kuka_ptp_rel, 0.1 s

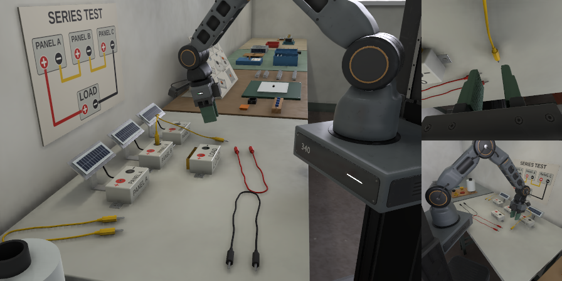R joints 53 41 98 -10 53 163, 306 -366 89, -23 8 -97, -48 -88 4, 30. Torso joints 527. Base. Camera 677 650 427, -32 -88 -36, -94 35 -1

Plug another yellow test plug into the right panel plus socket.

PTP_REL {A1 0.95, A2 2.30, A3 -1.13, A4 0.89, A5 0.04, A6 1.47}
